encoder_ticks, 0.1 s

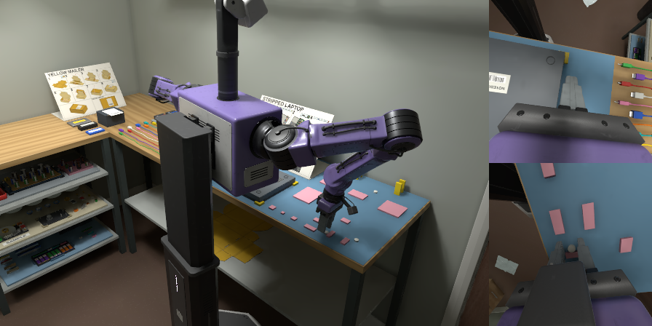R joints 121 49 20 134 -94 -43 -11, 309 -215 27, -3 12 -99, 98 18 -1, 28. L joints 109 95 46 115 -44 -121 72, 250 422 80, -56 -9 -83, -17 99 1, 0. Torso joints 841. Base. Camera -588 -958 840, 53 72 -45, 81 -59 1
3421,2609,2271,3578,975,1553,1917,28,3286,3130,2570,3360,1548,676,2867,0,841,0,0,2048

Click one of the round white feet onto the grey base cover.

3394,2602,2277,3565,948,1564,1931,28,3286,3131,2571,3360,1549,674,2868,0,841,0,0,2048
